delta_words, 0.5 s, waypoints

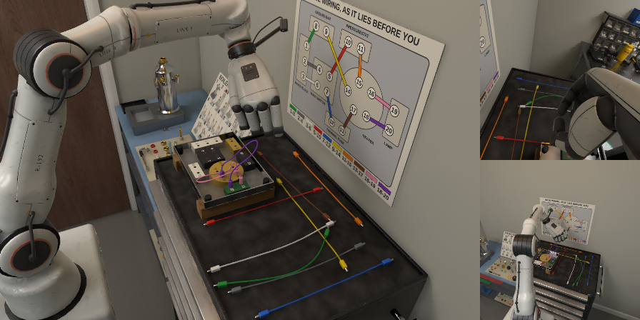R 88 512 787, 28 96 2, 12 -1 -99, 0, tips 24 53 154, 26 80 157, 8 62 105, -14 57 94, -30 56 85. Base. Camera 740, 0 60 80, 100 0 0

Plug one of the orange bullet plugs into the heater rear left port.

R right 43 down 35 away 136 tipaway 1 ccw 8 tipright 7 open 1t500500500i501500500m500500500r500500499l500500500 B500500500
